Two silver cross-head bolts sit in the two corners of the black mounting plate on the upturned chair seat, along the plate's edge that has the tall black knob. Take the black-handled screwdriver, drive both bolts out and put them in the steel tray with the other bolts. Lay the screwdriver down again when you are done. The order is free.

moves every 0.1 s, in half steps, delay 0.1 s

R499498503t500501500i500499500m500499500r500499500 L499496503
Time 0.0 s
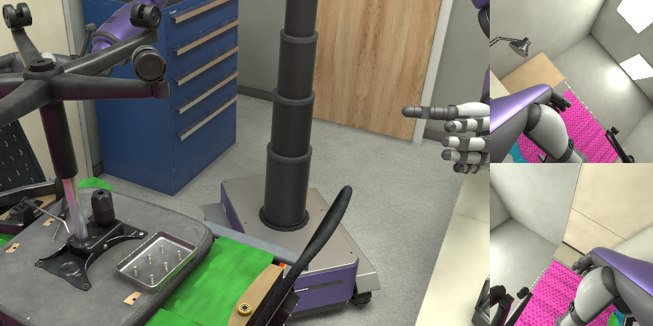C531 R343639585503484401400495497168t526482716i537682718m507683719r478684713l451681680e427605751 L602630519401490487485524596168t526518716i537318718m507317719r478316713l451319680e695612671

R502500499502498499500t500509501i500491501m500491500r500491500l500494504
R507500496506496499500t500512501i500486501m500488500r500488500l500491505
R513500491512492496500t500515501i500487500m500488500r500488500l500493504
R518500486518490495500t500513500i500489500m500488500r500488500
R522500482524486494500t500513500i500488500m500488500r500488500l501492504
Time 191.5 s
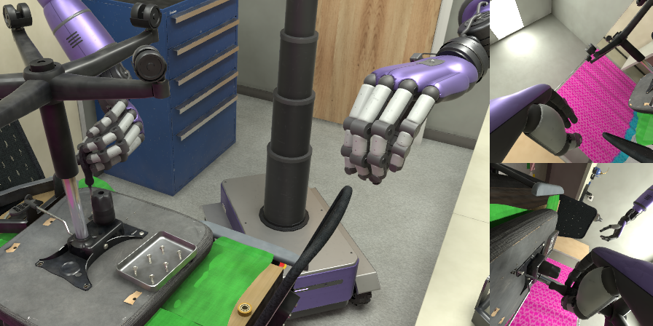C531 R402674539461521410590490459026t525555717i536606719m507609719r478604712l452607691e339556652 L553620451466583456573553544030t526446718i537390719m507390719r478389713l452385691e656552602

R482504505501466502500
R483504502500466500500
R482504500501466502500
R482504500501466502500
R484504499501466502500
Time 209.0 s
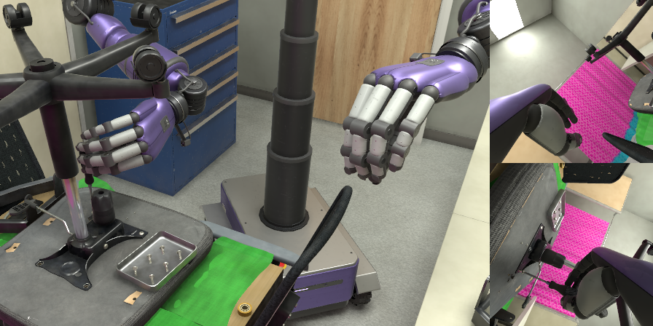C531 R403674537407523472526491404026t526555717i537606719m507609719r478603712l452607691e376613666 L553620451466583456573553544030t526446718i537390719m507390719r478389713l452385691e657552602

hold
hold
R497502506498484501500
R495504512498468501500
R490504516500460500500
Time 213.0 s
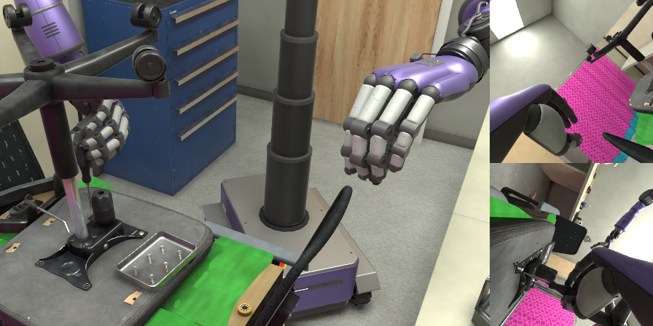C531 R400672538476522405596492474026t526555717i537606719m507609719r478604712l452607691e339546640 L553620451466583456573553544030t526446718i537390719m507390719r478389713l452385691e656552602

R514496502499534498500
R513496500499534498500
R513496500501534497500
R512498498501536497500
R514498497499534498500
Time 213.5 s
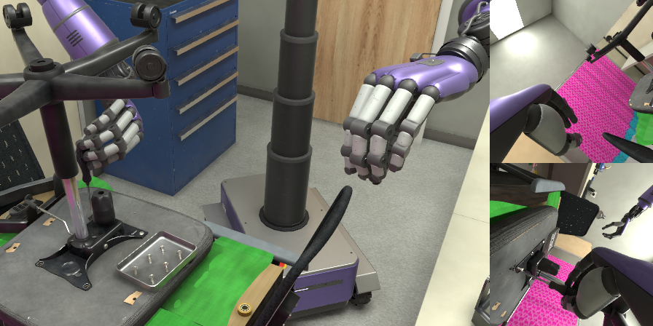C531 R401672539445523419581492443026t526555717i537606719m507609719r478604712l452607691e342564653 L553620451466583456573553544030t526446718i537390719m507390719r478389713l452385691e656552602

R513496495497534499500
R511496494499534498500
R511496494499534498500
R512496494499534498500e569606512
R510498493499536498500e578608503
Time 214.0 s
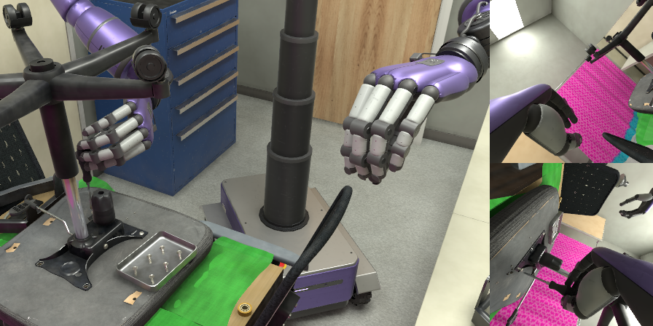C531 R402672538421522443557492418026t526555717i537606719m507609719r478604712l452607691e356591664 L553620451466583456573553544030t526446718i537390719m507390719r478389713l452385691e657552602

R509498491499536498500e585606494
R509498491499534498500e590600487
R509498491497532499500e588590479
R505502497500520500500
R503506501
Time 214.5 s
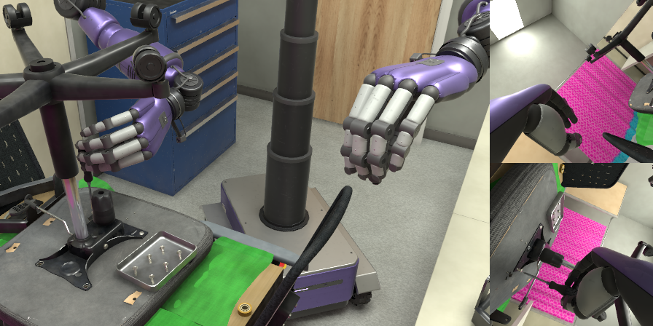C531 R403672537406522473526491404026t526555717i537606719m507609719r478604712l452607691e375612664 L553620451466583456573553544030t526446718i537390719m507390719r478389713l452385691e657552602

hold
hold
hold
hold
R500498500
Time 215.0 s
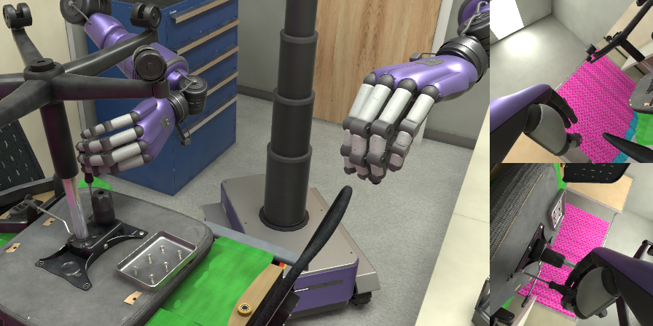C531 R403673537406522473526492404026t526555717i537606719m507609719r478604712l452607691e374612664 L553620451466583456573552544030t526446718i537390719m507390719r478389713l452385691e656552602

R502498499
hold
hold
hold
hold
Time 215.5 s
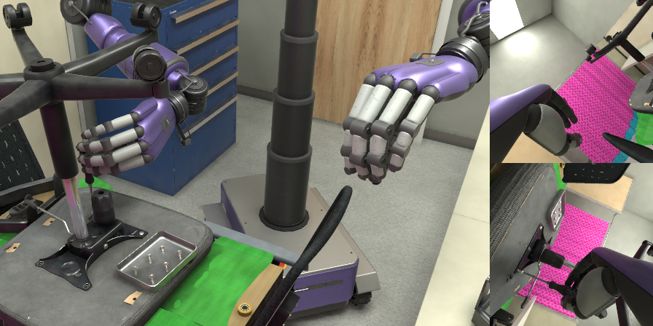C531 R404673537406522473526492404026t526555717i537606719m507609719r478604712l452607691e375612664 L553620451466583456573553544030t526446718i537390719m507390719r478389713l452385691e657552602

R497498504
hold
R499502503
R499506503
R499506503
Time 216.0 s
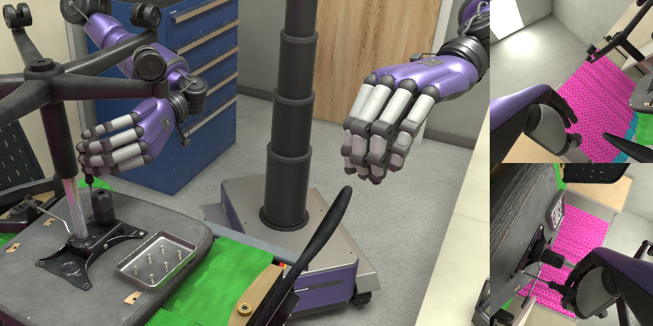C531 R403673537406522473526492404026t526555717i537606719m507609719r478604712l452607691e375612664 L553620451466583456573553544030t526446718i537390719m507390719r478389713l452385691e656552602

hold
hold
R497502506500484500500
R493504513500468500500
R490504516499462498500
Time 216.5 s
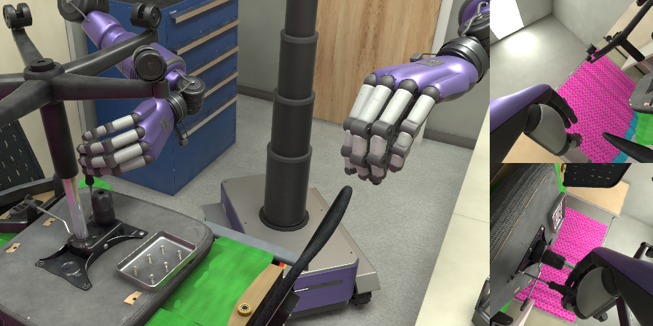C531 R404674537410522462537492407026t526555717i537606719m507609719r478604712l452607691e368606665 L554620451466583456573552544030t526446718i537390719m507390719r478389713l452385691e656552602

R488504515499462498500
R489504513500462500500
R488504511501462502500e441416465
R488504511501462502500
R485504510500464500500
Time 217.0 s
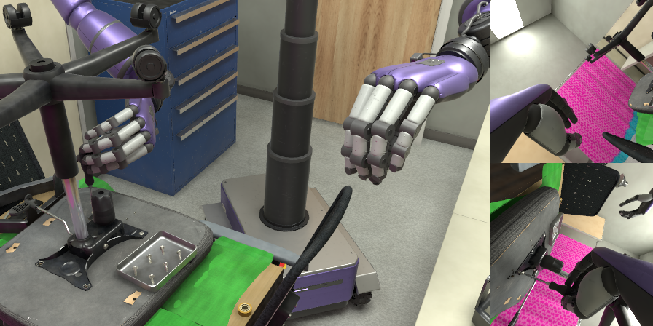C531 R403674538430522432568491427026t525555717i536606719m507609719r478604712l452607691e349580660 L553620451466583456573552544030t526446718i537390719m507390719r478389713l452385691e656552602

R485504510500464500500
R485504510501464502500
R484504508501466502500t505528491
R483504506501466502500
R483504506501466502500
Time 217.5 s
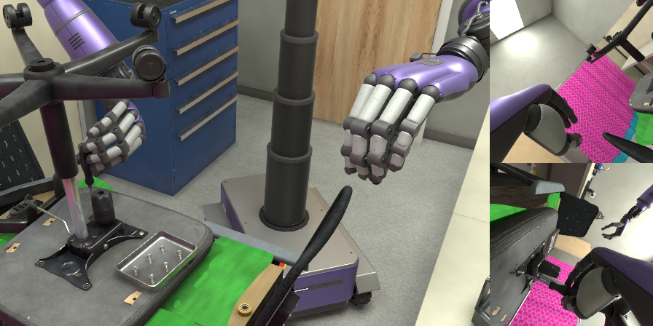C531 R402674539458522412589491455026t525555717i536606719m507609719r478604712l452607691e340557648 L553620451466583456573553544030t526446718i537390719m507390719r478389713l452385691e657552602

R484504504501466502500
R483504502501466502500
R483504502501466502500
R482504500501466502500
R482504500500464500500
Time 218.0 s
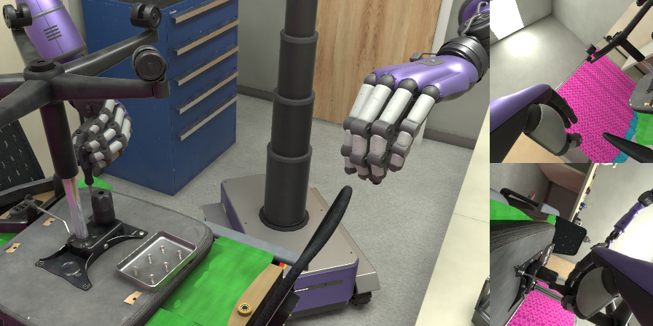C531 R401674539491522403599491489026t525555717i536606719m507609719r478604712l452607691e339544638 L553620451466583456573553544030t526446718i537390719m507390719r478389713l452385691e657552602

R484502499500464500500
R485504497501466502500
R485504497501466502500
R486504498501468502500
R490504498501482502500
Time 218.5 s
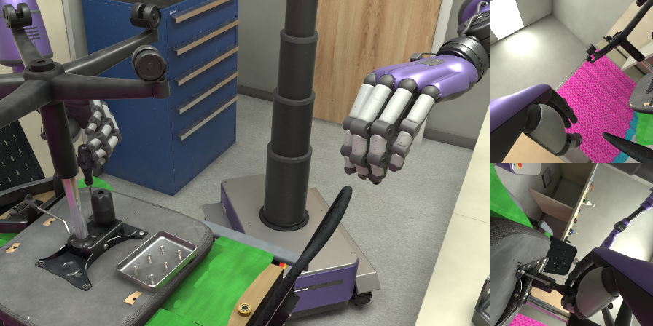C531 R400674539525522406597490524026t525555717i536606719m507609719r478604712l452607691e339543634 L553620451466583456573553544030t526446718i537390719m507390719r478389713l452385691e657552602

hold
hold
hold
hold
R497494504498500501500
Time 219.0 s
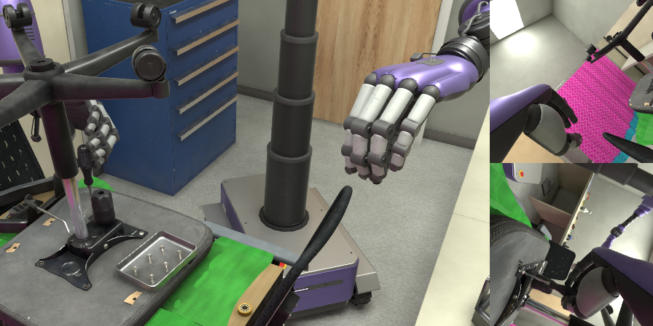C531 R400674538527523406596491525026t526555717i536606719m507609719r478604712l452607691e339543634 L553620451466583456573553544030t526446718i537390719m507390719r478389713l452385691e657552602

R499484503498502501500
R505484502500516500500
R513490504500530500500
R515494508498536501500
R514496509497536499500
